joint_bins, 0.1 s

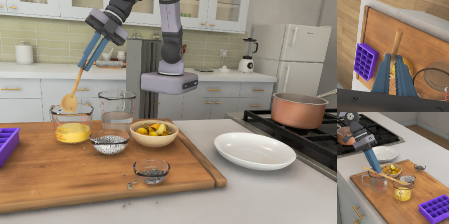R joints 86 10 105 -24 37 -37, 25 -514 211, -22 -51 -83, 49 68 -54, 10. Torso joints 847. Camera 630 -1089 303, -44 85 -27, 88 48 6

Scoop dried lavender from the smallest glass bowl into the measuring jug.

122 131 122 117 136 128 0 128
